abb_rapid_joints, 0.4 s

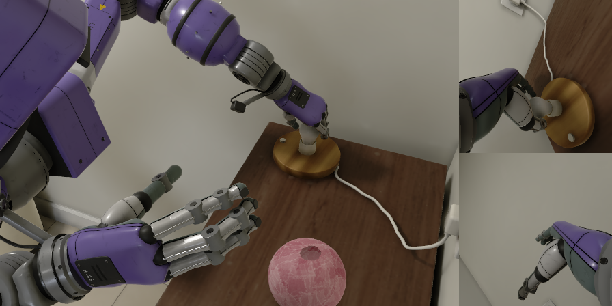R joints 92 21 -32 142 8 -69 118, 465 15 401, 39 91 16, 82 -42 39, 96, tips 15 -12 123, 21 106 124, 4 106 125, -13 107 122. L joints 50 121 -37 110 72 -27 12, 451 567 83, 7 51 -86, -99 16 1, 34, tips 15 -13 124, 15 -81 126, 6 -44 74, -10 -41 66. Torso joints 301. Camera 624 -293 730, -30 71 -64, 92 39 1
T_ROB_R: MoveAbsJ [91.9,20.8,-31.5,142.1,8.3,-69.3,118.3], vmax, fine, tool0;
T_ROB_R: g_MoveTo 96.0;
T_ROB_R: Set_thumb [14.9,-12.0,123.1];
T_ROB_R: Set_index [21.1,105.6,124.2];
T_ROB_R: Set_middle [3.9,106.3,125.3];
T_ROB_R: Set_ring [-12.6,106.7,121.6];
T_ROB_L: MoveAbsJ [49.9,121.0,-37.2,109.6,71.8,-27.0,12.2], vmax, fine, tool0;
T_ROB_L: g_MoveTo 33.7;
T_ROB_L: Set_thumb [14.9,-13.5,124.2];
T_ROB_L: Set_index [14.9,-80.8,125.6];
T_ROB_L: Set_middle [6.2,-43.6,74.2];
T_ROB_L: Set_ring [-10.1,-40.8,65.6];
Set_torso [300.7];

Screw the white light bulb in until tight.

T_ROB_R: MoveAbsJ [91.9,20.8,-31.5,142.1,8.3,-69.2,118.3], vmax, fine, tool0;
T_ROB_L: MoveAbsJ [45.6,116.0,-26.9,111.0,59.6,-47.5,35.0], vmax, fine, tool0;
T_ROB_L: g_MoveTo 33.6;
T_ROB_L: Set_thumb [15.5,-13.5,124.2];
T_ROB_L: Set_index [14.9,-79.8,125.7];
T_ROB_L: Set_middle [6.2,-43.5,73.6];
T_ROB_L: Set_ring [-10.2,-40.8,65.7];
